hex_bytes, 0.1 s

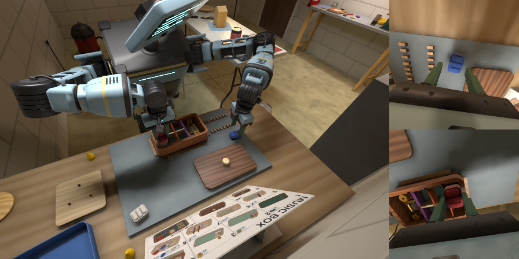R -116 562 449, -1 100 1, -90 -1 -44, 37. L 217 609 534, 1 100 1, 34 0 -94, 54. Base. Camera 681, 3 76 65, 100 -3 0

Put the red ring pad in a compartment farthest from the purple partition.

7FE802847800800800B4180080080080080080081C800800800
